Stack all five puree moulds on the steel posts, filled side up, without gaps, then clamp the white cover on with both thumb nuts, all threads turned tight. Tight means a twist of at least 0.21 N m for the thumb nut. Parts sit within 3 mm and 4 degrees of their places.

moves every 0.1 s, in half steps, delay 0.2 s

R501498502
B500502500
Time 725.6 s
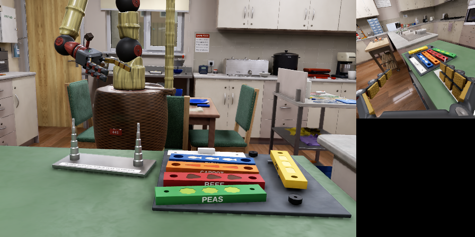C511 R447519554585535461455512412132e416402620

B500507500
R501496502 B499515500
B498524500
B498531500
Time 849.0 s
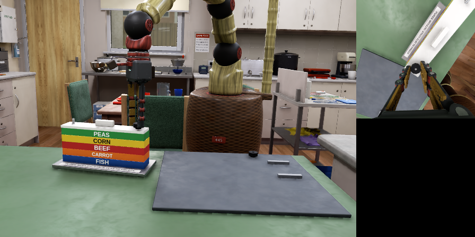C511 R471550490500600500473500596029e519425566

R504496499499626498500
R504496499499628498500
R504496499500628500500
R504496499500626500500
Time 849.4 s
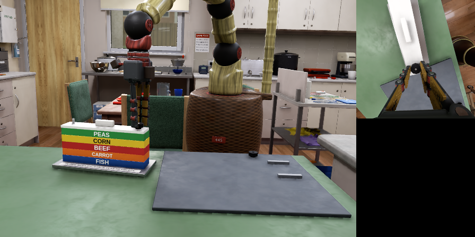C511 R471550490500600500557500582028e519425566

R504496499499626498500
R504496499498626499500
R504496499498626499500
R504496499498626499500
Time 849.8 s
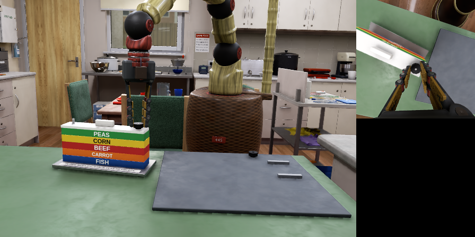C511 R471550490499600501600501509028e519425566

R503496497498628499500
R503496497498628499500
R503496497498626499500
R503496497498624499500
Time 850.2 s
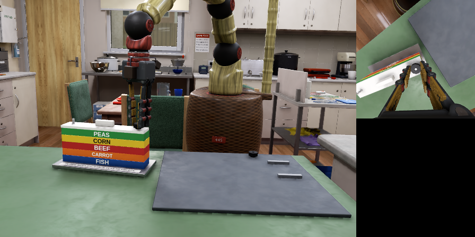C511 R471550490500600501570501428028e518425566

R503496497498612499500
R501496498498598499500
R501496498498588501500
R501496498498586501500
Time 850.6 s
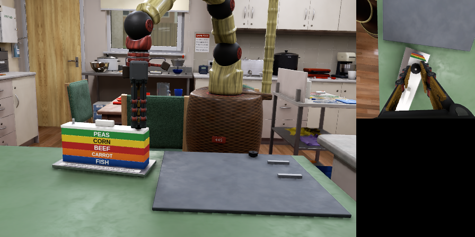C511 R471550490500600501500501400028e518426566

R501496498498586501500
R501496498498588501500
R501496498498588501500
R501496498498582501500
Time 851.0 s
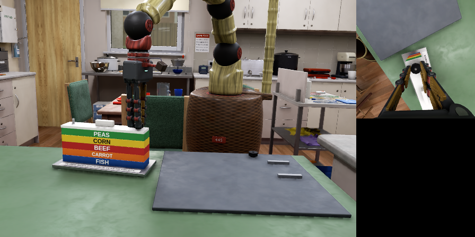C511 R472550490500600501450501413028e518425566

R502496499498554501500
R502496499498524501500
hold
Re502530501
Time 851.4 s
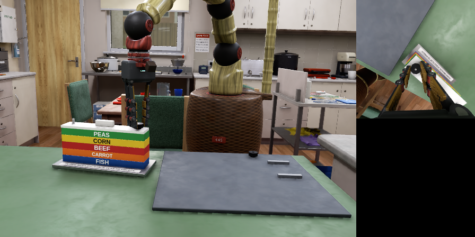C511 R472550490500600501417500444028e518425566

Re501530502
Re502528499
hold
R502496499500506500500
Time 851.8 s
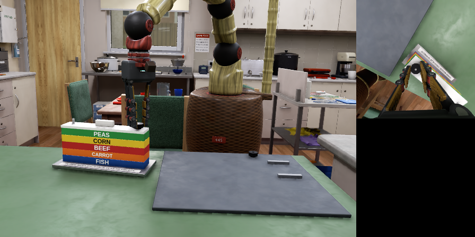C511 R472550490500600500416500445028e519426566

R502496499500518500500
R500496500500534500500
R500496500498550501500
R501496502498562501500
R501496502498566501500
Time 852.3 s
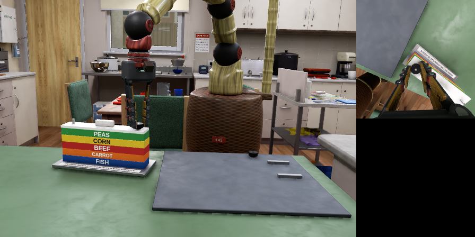C511 R472550489500600501409501458028e519426566

R502496501500554500500
hold
R502496501500510500500
hold
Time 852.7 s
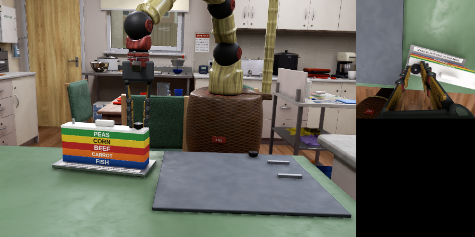C511 R471550489500600500400500495028e519426566

hold
R503496503500502500516
hold
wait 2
R502496501
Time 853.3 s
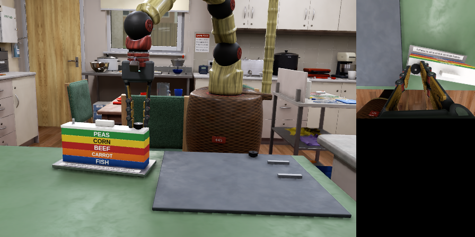C511 R471550489500600500400500496028e519426566

hold
hold
hold
hold
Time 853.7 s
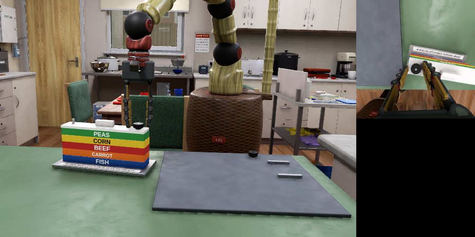C511 R472550489500600500400500497044e519426566

R503472503
R507446504500496500500
R532424509498476501500
R564428521500452500500
R596458528500428500500
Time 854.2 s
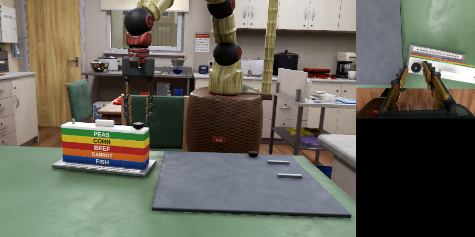C511 R472546489500600500400500496044e520423568

R616494535500412500500
R625520536502404499500
R625520536502402499500
R623522537502402499500
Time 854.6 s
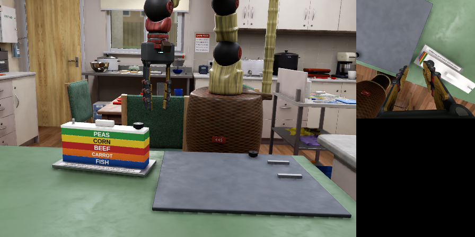C511 R492538496500600499416500446044e533412577

R624524539500402500500
R624528539499402498500
R626530538499404498500
R623532537501404498500
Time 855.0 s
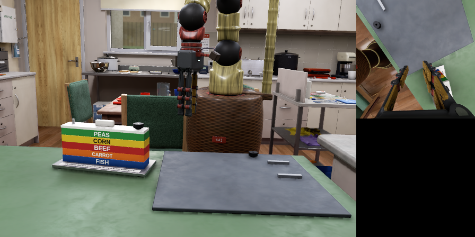C511 R513543502499600500461500408044e541409582

R623534537502402499500
R623536537500402500500
R624538539499404498500
R619540536501406498500
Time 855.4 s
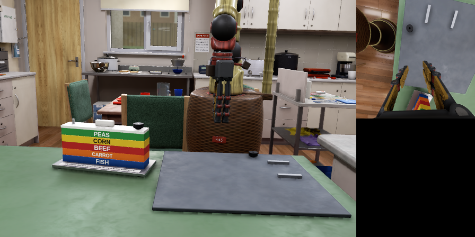C511 R541550511499600500536501407044e554407586

R610548535501412498500
R582554524499434498500
R553558518499458498500
R523542508499480498500
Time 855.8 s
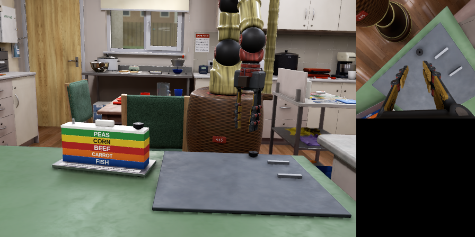C511 R562558518499600500581501441044e561409586

R507526504501492498500
hold
R499500504499500498500
R499496502
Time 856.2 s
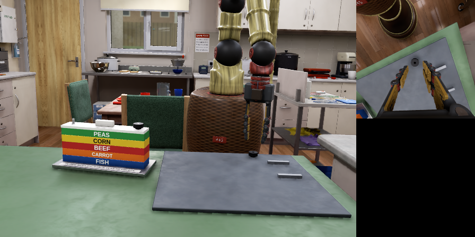C511 R569568520499600501591501459044e564413580

hold
hold
hold
hold
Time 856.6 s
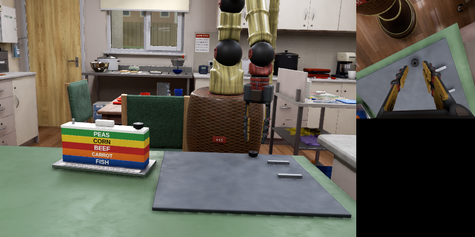C511 R569568520500600500591500459044e564413581

hold
R497496503
hold
hold
hold
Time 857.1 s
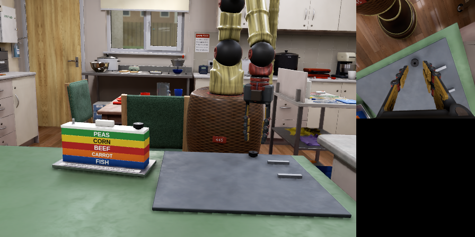C511 R569568520500600500591500459044e564413581

R495514504
R493532506
R494550508499500498500
R495550506
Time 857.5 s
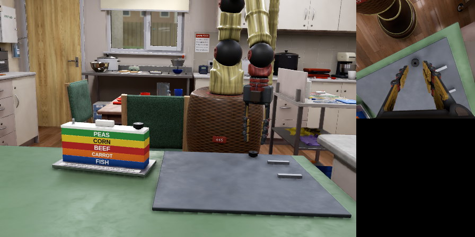C511 R569570520500600500591500459044e564413580

R495544506
R496530501498500501500
R499516502
hold
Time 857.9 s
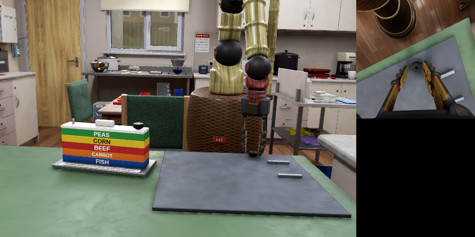C511 R568580521501600500591500459044e563419574

hold
R499496502500500500474
R499496502
hold
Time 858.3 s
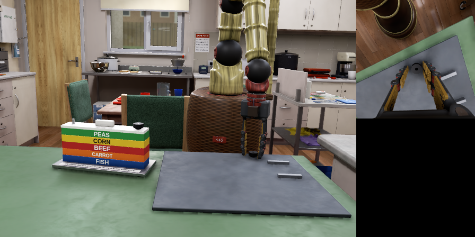C511 R568581521500600500591500459044e564421572

hold
hold
hold
hold
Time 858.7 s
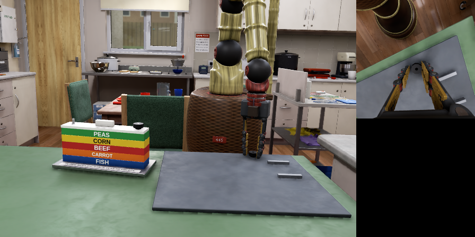C511 R568581521500600500591500459032e564421572

hold
hold
hold
hold
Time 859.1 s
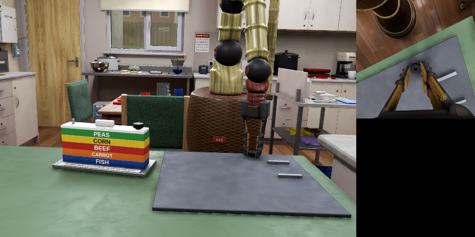C511 R568581521500600500591500459028e564421572

hold
R499472502
R494444502500498500500
R475412499498490501500
R452402499500478500500
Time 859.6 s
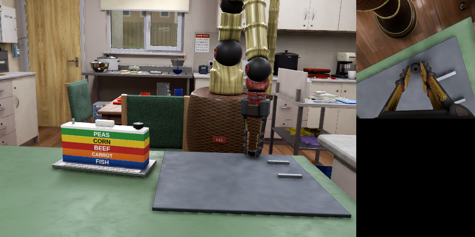C511 R568578520500600500591500459028e564420573

R419408492500464500500
R393428490502450499500
R375446486502442501500
R371452486501440502500
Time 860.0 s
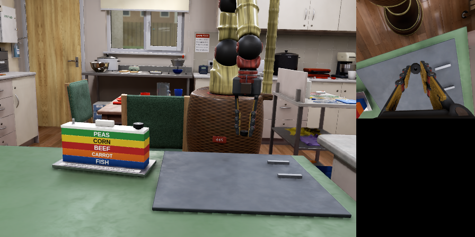C511 R557561519501600499597499476028e559410584

R369456488499440502500
R368458489499438502500
R366460489499438504500
R365464487499438504500
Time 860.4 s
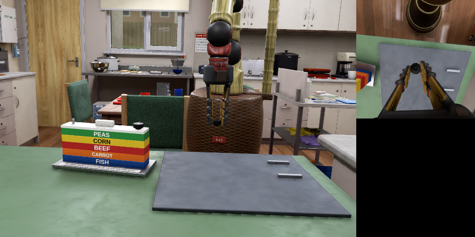C511 R528551515502600500597498523028e547407587

R365468487499438502500
R365472487501436502500
R363474488501436502500
R363476486499436504500
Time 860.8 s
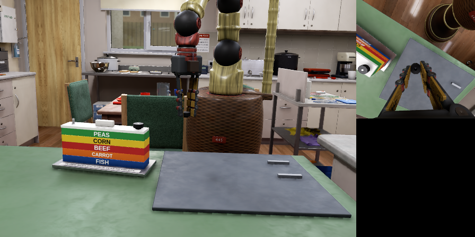C511 R505545512502600500582499557028e539408586

R363480488499436502500
R363482488499436502500
R363484488499436502500
R364486485499436504500
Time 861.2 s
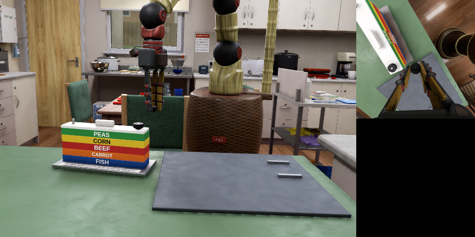C511 R478541509502600500550499587028e527412582

R364488485499436504500
R364488485499436502500
R367488487499436502500
R373488487499438502500
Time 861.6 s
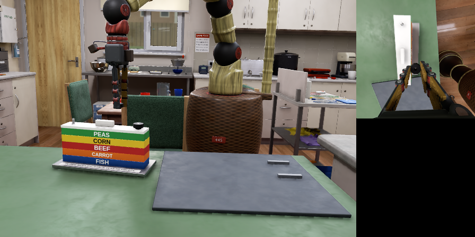C511 R450538505501600501508499600028e513420577

R393490490499448502500
R417492493499460502500
R449494496499474502500
R475494499499486502500
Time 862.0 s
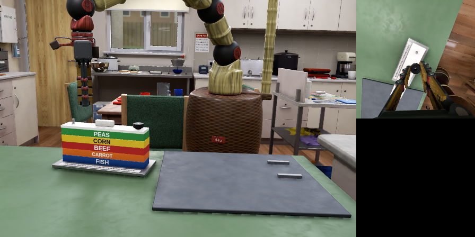C511 R424537501502600501466500594028e496434571

R494494500
R502496501501498502500
hold
R502498501
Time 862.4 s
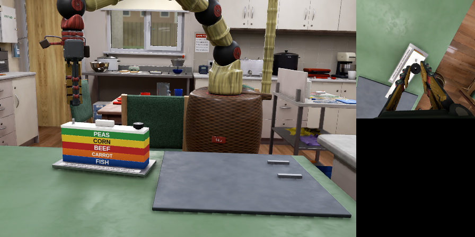C511 R421536501501600500460500592028e494436571

hold
hold
hold
hold
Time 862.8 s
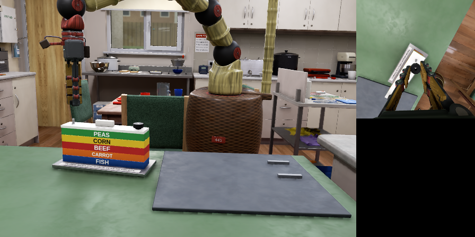C511 R421537501500600501460499592028e494436570

hold
R504496501
R507496502
R507494502
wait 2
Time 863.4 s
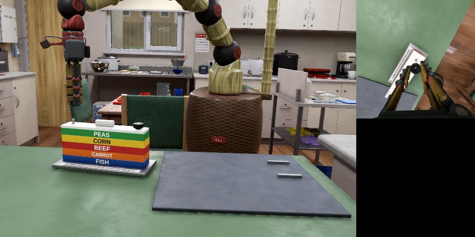C511 R421537501500600501460499592028e494435571

hold
R498516501
R492534500498500501500
R492546502
R494538502498506501500
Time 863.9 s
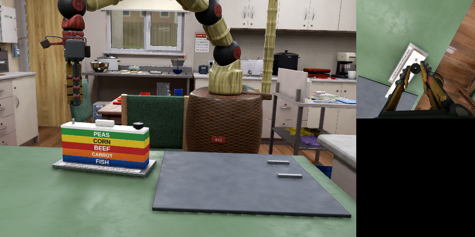C511 R421538501500600501460499592028e493438570

R501524502498528501500
R503512503500552500500
R505504503500564500500
R502504501500568500500
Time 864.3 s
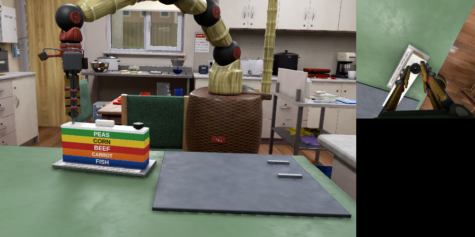C511 R419546501501600500467500594028e492440569

R502506501500568500500
R502508501500568500500
R503510503500568500500
R505512503502568499500
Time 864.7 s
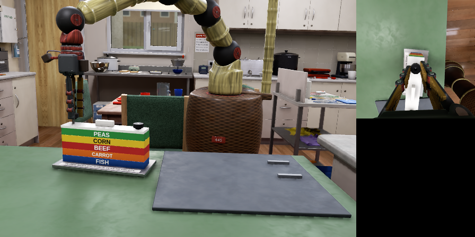C511 R419547501500600499512500599028e491441569

R505506503501568498500
R505506503500564500500
R506502505499542498500
hold
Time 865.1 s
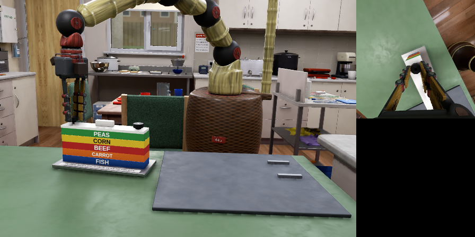C511 R419550501500600500561500579028e491442569

hold
R506500505500500500500
hold
hold
R506498505500512500500
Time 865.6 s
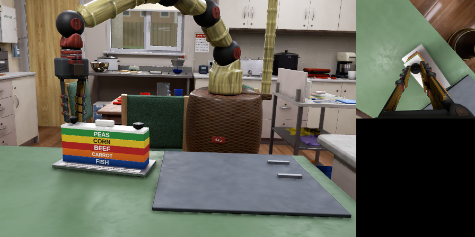C511 R419550500500600500571500570028e491442569

R506498505500530500500
R506498505500566500500
R507498504499598498500
R507498504499618498500
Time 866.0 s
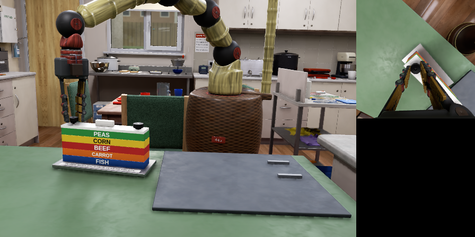C511 R419550500500600500580500559028e491442569

R508498506499622498500
R508498506499622498500
R508498506499622498500
R508498506499622498500
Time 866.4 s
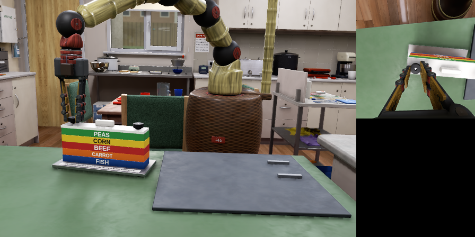C511 R419550500499600500596501473028e491441569

R510498505499622496500
R510498505499622496500
R510498505499622496500
R509498504499622496500
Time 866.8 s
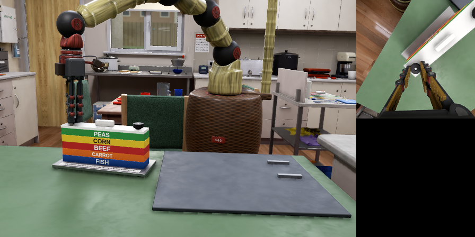C511 R418550501499600500553501415028e491441569

R509498504499622496500
R509498504499622496500
R511498503497622497500
R511498503497624497500
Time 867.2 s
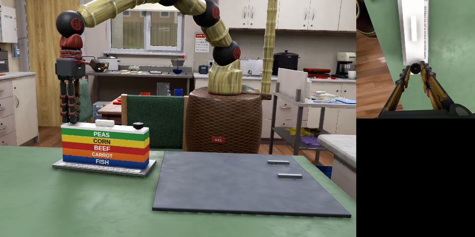C511 R418550501499600501461500408028e491442568

R509498502498624499500
R509498502498622499500
R509498502499622498500
R509498502499622498500
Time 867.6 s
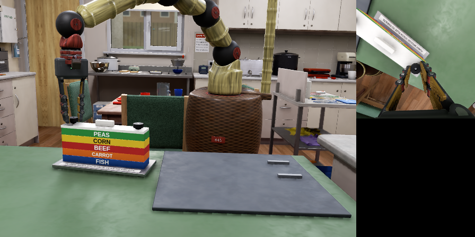C511 R419550501500600501405500469028e491442568

R508498500499616498510
R508498500499588498509
R506498500499554498500
R506498500498526499500
